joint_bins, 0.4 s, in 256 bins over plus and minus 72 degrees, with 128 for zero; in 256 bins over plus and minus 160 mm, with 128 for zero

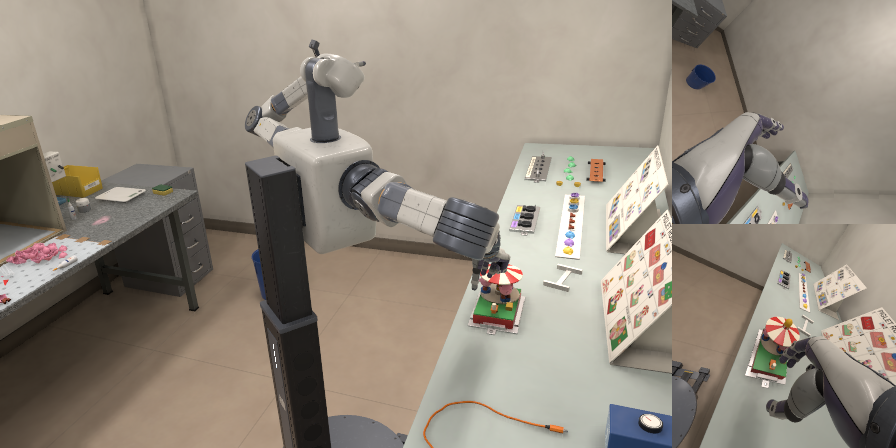R joints 27 101 -58 140 61 -26 33, 338 -277 202, -7 16 -99, 90 44 1, 60, tips 15 9 124, 23 84 125, 6 84 125, -10 40 66, -21 40 60. L joints 94 92 -38 144 -128 109 -9, 376 446 662, 99 10 3, 8 -93 36, 96, tips 15 12 123, 21 -106 124, 4 -106 125, -13 -107 122, -28 -104 102. Torso joints 792. Base. Camera -532 -1302 990, 37 83 -42, 89 -44 -8

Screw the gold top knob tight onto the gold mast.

128 129 127 129 126 128 131 160 128 128 128 128 128 128 128 128 128 128 128 128 128 128 128 128 129 128 128 128 128 128 255 128 128 128 128 128 128 128 128 128 128 128 128 128 128 128 128 128 128 128
